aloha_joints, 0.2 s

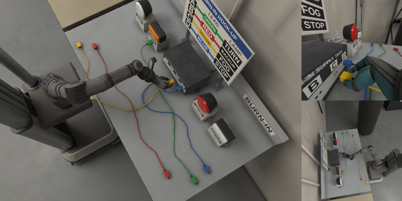R joints 66 47 62 102 66 -51 -21, 590 -236 49, 70 -1 -71, 0 -100 1, 9, tips 14 24 104, 14 53 105, 5 37 53. Torso joints 472. Base. Camera 262 -629 1255, 15 28 -95, 87 -49 0
[1.158, 0.814, 1.087, 1.788, 1.148, -0.897, -0.359, 0.11, 0.014, 0.024, 0.104, 0.014, 0.053, 0.105, 0.005, 0.037, 0.053, 0.472, 0.000, 0.000, 0.000]

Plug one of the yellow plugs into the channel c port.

[1.101, 0.843, 1.067, 1.720, 1.165, -0.921, -0.396, 0.00, 0.016, 0.040, 0.099, 0.016, 0.037, 0.099, 0.005, 0.037, 0.053, 0.472, 0.000, 0.000, 0.000]
